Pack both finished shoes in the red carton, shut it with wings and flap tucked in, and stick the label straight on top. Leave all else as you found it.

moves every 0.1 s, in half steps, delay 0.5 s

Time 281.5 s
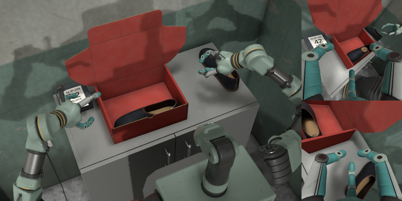C551 R552779516434561544556500583034t500475647i522513647m478513647e643773456 L441755452541550576570429508100t500558647i550471647m450471647e402778363

R562514538500546500500
R552512531501538498500
R537508521501528498500
R523504513
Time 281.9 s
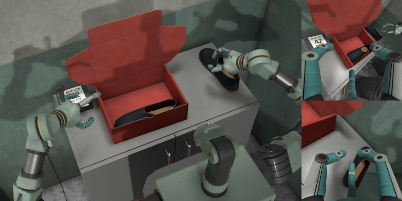C551 R564782524450562561578500563034t500475647i522513647m478513647e647772452 L441755452541550576570429508100t500558647i550471647m450471647e402778363

R511500506500510500500
hold
hold
hold
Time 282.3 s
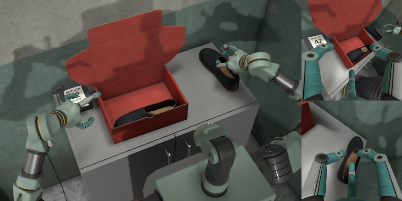C551 R573784530465562570590500545034t500475647i522513647m478513647e648773452 L441755452541550576570429508100t500558647i550471647m450471647e402778363

hold
hold
hold
R498496496
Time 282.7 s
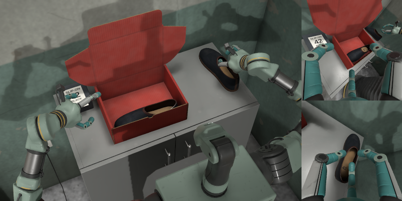C551 R574785531468562572591500541034t500475647i522513647m478513647e647773452 L441755452541550576570429508100t500558647i550471647m450471647e402778363

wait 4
R498506503500498497500
R497518508496494492500
R492538517493490487500
R490554525489488481500
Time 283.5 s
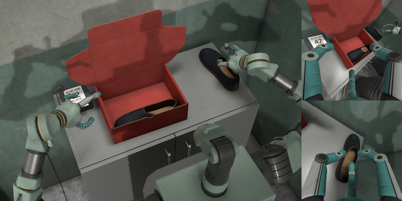C551 R574785531468562572591500541034t500475647i522513647m478513647e647773452 L441755452541550576570429508100t500558647i550471647m450471647e402778363

R486570530486492482500
R488578531486496489500
R488576529487504497500
R489570524491510505500
R491558518494510508500
